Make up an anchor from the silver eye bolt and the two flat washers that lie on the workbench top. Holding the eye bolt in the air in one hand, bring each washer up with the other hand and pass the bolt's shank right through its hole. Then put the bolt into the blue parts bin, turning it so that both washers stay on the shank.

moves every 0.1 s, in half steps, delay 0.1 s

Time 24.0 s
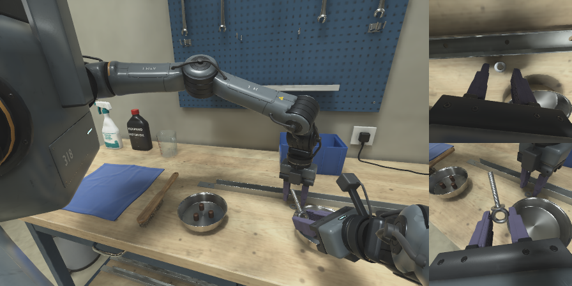C523 R549589338472551581592490538031e517519230 L561609378500600499585500448040e492513397

hold
hold
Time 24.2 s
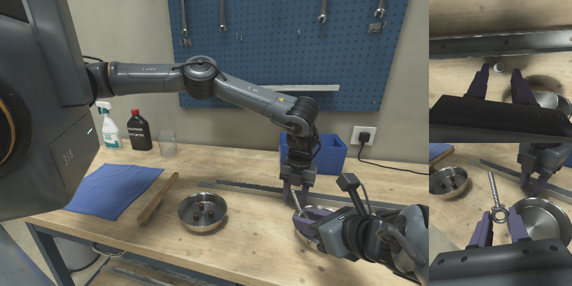C523 R549589338472551581592490538031e517519230 L561610378500600500585500447040e492514396

L499512503
L499524503501498502500
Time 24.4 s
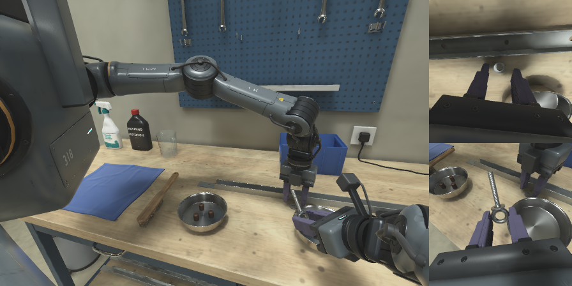C523 R549589338472551581592490538031e517519230 L561610378500600500585499448040e492514397

L498526501
L499518498
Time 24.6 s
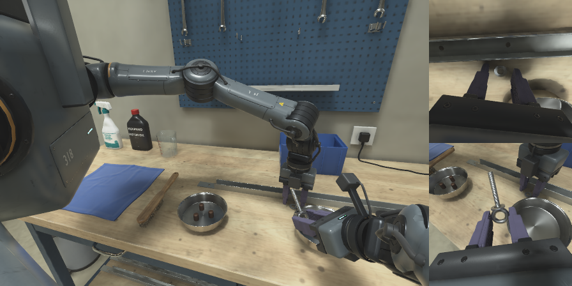C523 R549589338472551581592490538031e517519230 L560613378499600500586500448040e492516395

L500510500
hold
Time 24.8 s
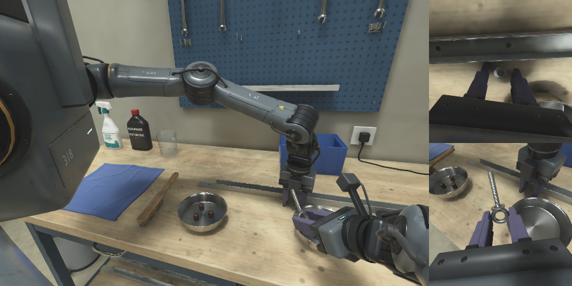C523 R549589338472551581592490538031e517519230 L560615378499600500586500448040e492518394

hold
L500504500500500500460
hold
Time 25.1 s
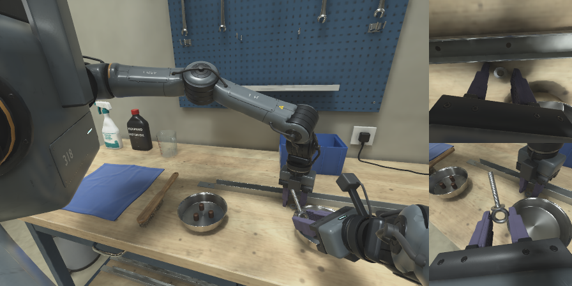C523 R549589338472551581592490538031e517519230 L560615378500600500586500448040e492517395

hold
hold
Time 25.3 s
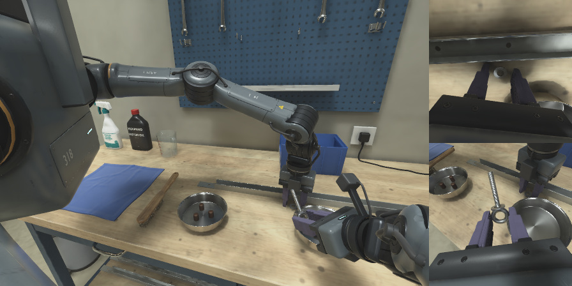C523 R549589338472551581592490538031e517519230 L560615378500600500586500448040e492517395

hold
hold
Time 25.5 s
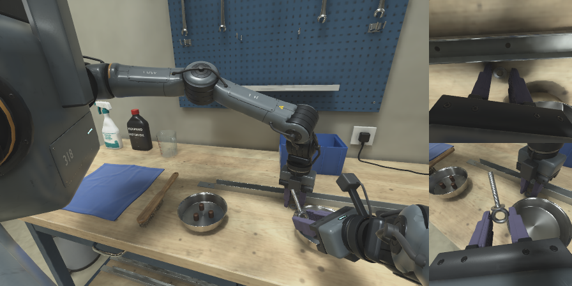C523 R549589338472551581592490538031e517519230 L561615378500600500586500448025e492518395

hold
hold
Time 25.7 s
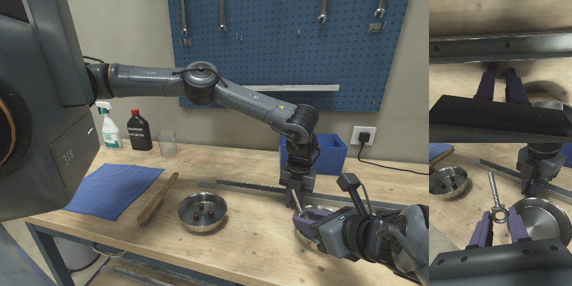C523 R549589338472551581592490538031e517519230 L561615378500600500586500448023e492518395

L498482501
L496456499500502500500
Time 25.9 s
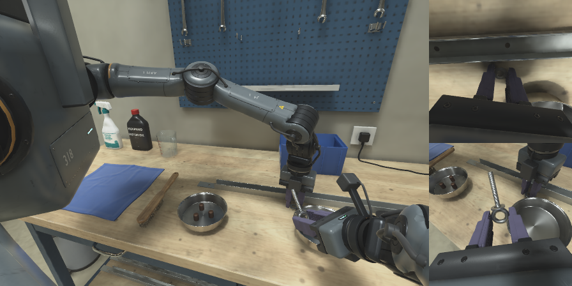C523 R549589338472551581592490538031e517519230 L561615378500600500586500448023e492518395

L494430494497504497500
L485416486492504494500e490426567
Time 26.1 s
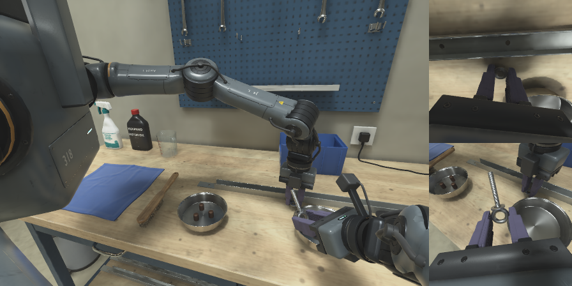C523 R549589338472551581592490538031e517519230 L560610378500600500585500448023e492514397

L472416474483506489500e478424593
L461420461478508485500
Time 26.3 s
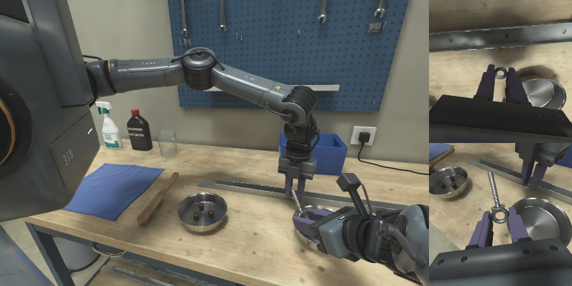C523 R549589338472551581592490538031e517519230 L559601376503600497584496446023e491506404

L458420453474510482500
L458422449474510482500
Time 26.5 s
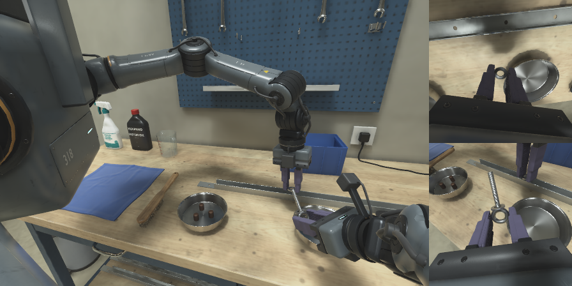C523 R549589338472551581592490538031e517518230 L554592372509599489582487444023e488499416

L463432443474510482500
L469444437475508483500
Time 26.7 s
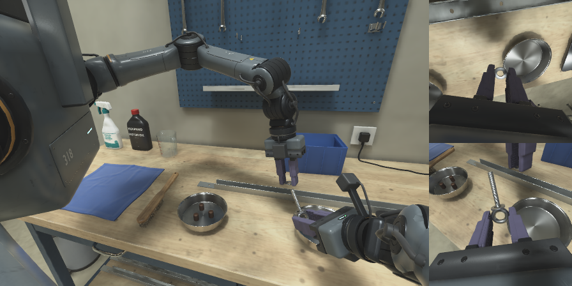C523 R549589338472551581592490538031e517518230 L550583366515597479578475443023e483495426

L476454432476508485500
L481466435478508485500
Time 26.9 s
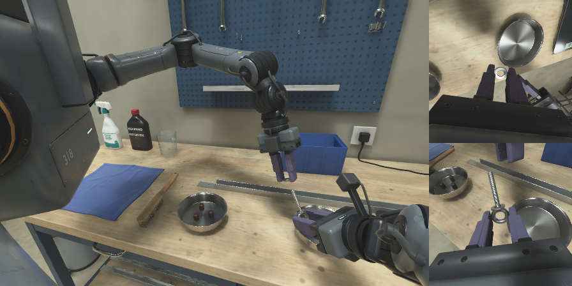C523 R549589338472551581592490538031e517518230 L546577359521593470575465444023e480495432

L488478447483506487500
L493486462488504491500
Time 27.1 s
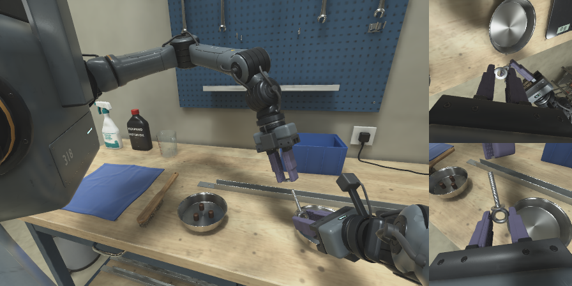C523 R549589338472551581592490538031e517518230 L544573352526589461570456445023e479496434

L497494480
hold
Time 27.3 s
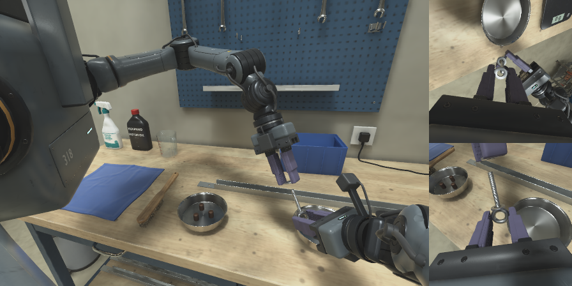C523 R549589338472551581592490538031e517518230 L543571348528586457568451446023e478497435

hold
hold
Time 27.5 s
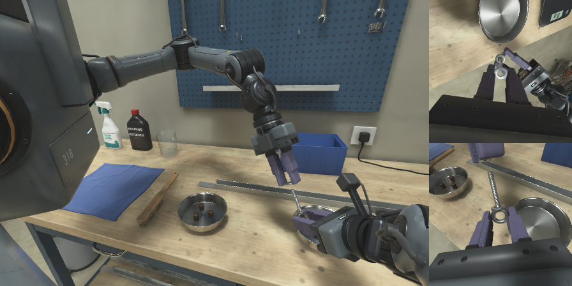C523 R549589338472551581592490538031e517518230 L543571347528586457568450446023e478497435

L501506496
L504512492
L505514490
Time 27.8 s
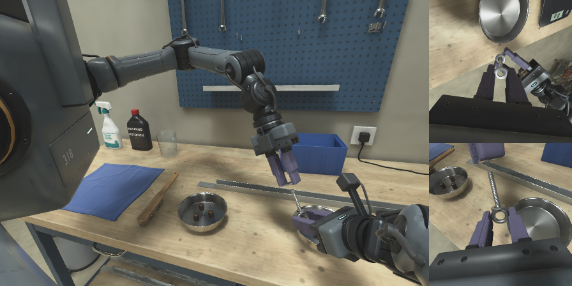C523 R549589338472551581592490538031e517518230 L543571346528586457568450446023e479497435

L506514492
L507520489e507502489
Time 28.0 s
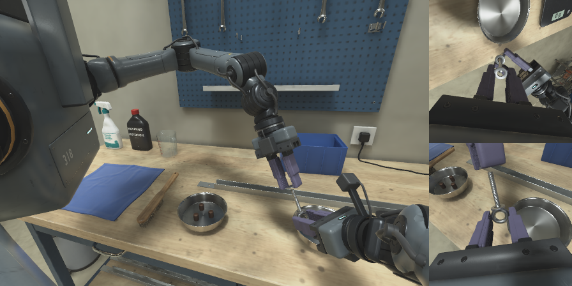C523 R549589338472551581592490538031e517518230 L544573345528586457568450446023e480498434

L508526487e510508486
L509530484499500498500
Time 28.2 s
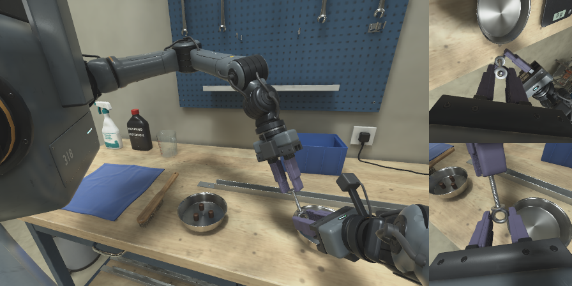C523 R549589338472551581592490538031e517518230 L544575344528586457568450446023e480499432

L511534483
L510530486
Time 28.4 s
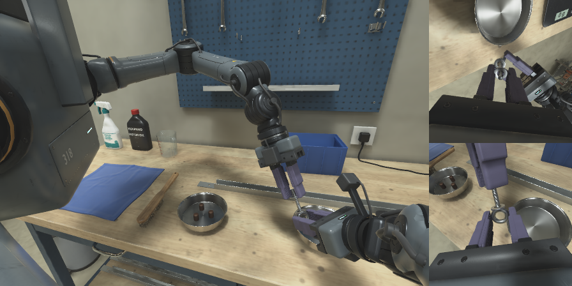C523 R549589338472551581592490538031e517518230 L545578342528585456567450446023e482501431

L509522488
L504512494
